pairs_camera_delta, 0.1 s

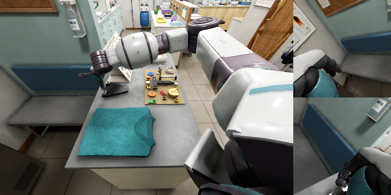R -295 -90 721, -6 62 78, -54 -68 50, 12, tips 22 42 153, 34 74 155, 8 74 154. L -561 -77 215, 0 70 72, 73 49 -48, 119, tips 22 14 152, 30 -130 154, 6 -130 154. Base. Head -47 45. Camera 567, 0 -70 -71

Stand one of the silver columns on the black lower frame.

R: position x=+1 y=+3 z=+4 rotation rx=-0.5 ry=-0.4 rz=+0.3 grip=-12 thumb thumb_x=+1 thumb_y=+15 thumb_z=-4 index index_x=-2 index_y=-8 index_z=-2 middle middle_x=+0 middle_y=-6 middle_z=-3 | L: position x=+0 y=+0 z=+0 | base forward=+0 left=+0 turn_left=+0.0
